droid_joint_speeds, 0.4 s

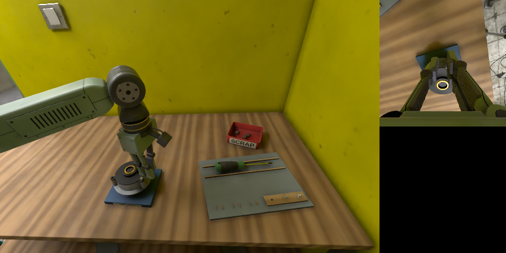R joints -71 105 74 114 70 98 48, 639 78 125, 0 0 -100, -100 8 0, 16. Torso joints 608. Base. Camera 359 -165 511, 75 30 -58, 33 -94 -6

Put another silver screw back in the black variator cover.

[0.75, 0.10, 0.14, -0.22, -0.01, -0.07, -0.17, 0.87, 0.000, 0.000, 0.000, 0.000]
